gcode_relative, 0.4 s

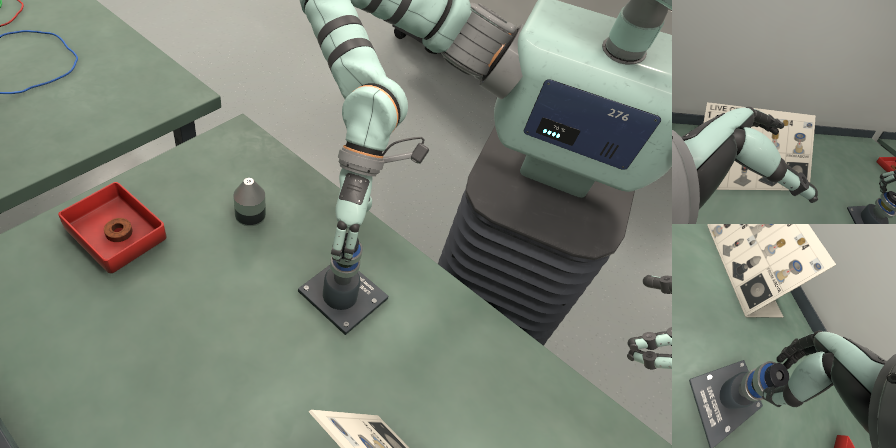R 486 -258 155, -1 -1 -100, 99 15 -1, 38, tips 12 14 104, 20 65 105, 5 65 105. L 562 96 349, 0 -84 -55, -100 5 -8, 81, tips 13 10 103, 18 -89 104, 3 -89 105. Base. Camera 993 -79 806, -61 -25 -75, -46 88 8

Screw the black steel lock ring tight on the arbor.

T1 G91 G1 X0.0 Y-0.4 Z-0.2 A-0.2 B0.1 C41.2 S38.4
